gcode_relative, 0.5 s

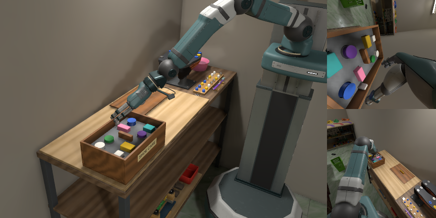R 637 -485 168, 3 -64 -77, 100 1 4, 96, tips 15 -12 123, 21 105 125, 4 105 125. Base. Camera 1464 113 774, -77 -40 -50, -48 87 4

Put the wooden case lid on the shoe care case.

G91 G1 X-67.9 Y-28.1 Z0.3 A10.8 B-4.3 C-14.8 S54.3
M100 (thumb) 0.1 28.7 1.5
M100 (index) -0.2 -24.2 1.4
M100 (middle) 0.3 -24.7 0.6
